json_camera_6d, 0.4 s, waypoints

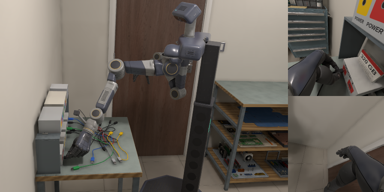R -19 -111 2238, -8 93 36, -95 -18 26, 96, tips 15 -12 123, 21 106 124, 4 106 125, -13 107 122, -28 104 102. L -361 285 1395, -68 73 11, -24 -36 90, 0, tips 15 -37 124, 16 -58 125, 7 -45 63, -10 -42 56, -22 -42 51. Base. Camera 834, 8 -93 -36
{"right": {"position": [-0.019, -0.111, 2.238], "rotation": [-0.302, 0.319, -0.898, -0.950, -0.178, 0.256], "gripper": 0.096, "thumb": [0.015, -0.012, 0.123], "index": [0.021, 0.106, 0.124], "middle": [0.004, 0.106, 0.125], "ring": [-0.013, 0.107, 0.122], "little": [-0.028, 0.104, 0.102]}, "left": {"position": [-0.361, 0.285, 1.395], "rotation": [-0.696, -0.581, -0.422, -0.241, -0.364, 0.900], "gripper": 0.000, "thumb": [0.015, -0.037, 0.124], "index": [0.016, -0.058, 0.125], "middle": [0.007, -0.045, 0.063], "ring": [-0.010, -0.042, 0.056], "little": [-0.022, -0.042, 0.051]}, "base": [0.000, 0.000, 0.000]}

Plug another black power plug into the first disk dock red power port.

{"right": {"position": [-0.020, -0.111, 2.238], "rotation": [-0.302, 0.319, -0.899, -0.950, -0.177, 0.256], "gripper": 0.096, "thumb": [0.015, -0.012, 0.123], "index": [0.021, 0.106, 0.124], "middle": [0.004, 0.106, 0.125], "ring": [-0.013, 0.107, 0.122], "little": [-0.028, 0.104, 0.102]}, "left": {"position": [-0.370, 0.285, 1.396], "rotation": [-0.691, -0.584, -0.426, -0.244, -0.366, 0.898], "gripper": 0.000, "thumb": [0.021, -0.069, 0.108], "index": [0.023, -0.026, 0.107], "middle": [0.007, -0.045, 0.063], "ring": [-0.010, -0.043, 0.056], "little": [-0.021, -0.041, 0.052]}, "base": [0.000, 0.000, -0.001]}
